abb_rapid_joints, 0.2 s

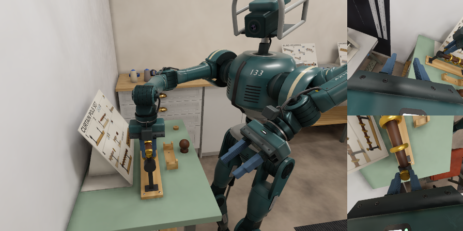R joints 88 -1 -79 54 -99 98 168, 550 25 176, 0 -1 -100, -92 40 0, 24. L joints 1 136 -13 138 20 -16 -68, 442 298 271, 79 -18 -58, -21 -98 2, 46. Torso joints 480. Base. Camera 763 592 605, -43 -79 -43, -87 49 -1
T_ROB_R: MoveAbsJ [87.8,-1.1,-78.9,53.9,-98.7,98.0,167.9], vmax, fine, tool0;
T_ROB_R: g_MoveTo 24.3;
T_ROB_L: MoveAbsJ [0.7,135.7,-13.3,138.5,19.8,-15.8,-68.2], vmax, fine, tool0;
T_ROB_L: g_MoveTo 45.9;
Set_torso [480.3];
Set_base [0.0,0.0,0.0];

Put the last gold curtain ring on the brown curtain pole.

T_ROB_R: MoveAbsJ [87.8,-1.1,-78.9,53.9,-98.7,98.0,168.4], vmax, fine, tool0;
T_ROB_R: g_MoveTo 64.3;
Set_base [-0.1,-0.1,0.0];
